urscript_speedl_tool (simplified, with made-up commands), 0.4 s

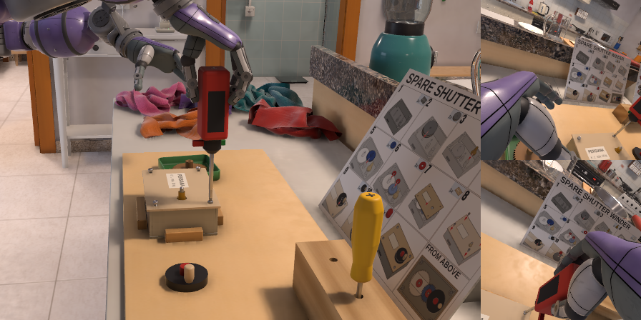R -33 203 875, -1 100 0, 100 1 6, 35, tips 7 19 124, 22 67 125, 5 71 125, -13 74 122. L -142 246 1130, 17 54 -82, -98 1 -19, 85, tips 15 3 125, 21 -96 126, 4 -97 125, -12 -98 122. Base. Camera 445, 1 33 94, 100 -3 0

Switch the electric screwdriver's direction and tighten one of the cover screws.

right: speedl(in_tool([0.000, 0.000, 0.000, 0.00, 0.00, 0.00]), a=5)
right: rq_move(201)
right: set_thumb([0.011, 0.000, -0.003])
right: set_index([0.000, 0.000, 0.000])
right: set_middle([0.000, 0.000, 0.000])
right: set_ring([-0.001, 0.003, -0.001])
left: speedl(in_tool([0.000, 0.000, 0.000, 0.00, 0.00, 0.00]), a=5)
left: rq_move(31)
left: set_thumb([0.000, 0.000, 0.000])
left: set_index([0.000, 0.000, 0.000])
left: set_middle([0.000, 0.000, 0.000])
left: set_ring([0.000, 0.000, 0.000])
set_base([0.000, 0.000, 0.000])
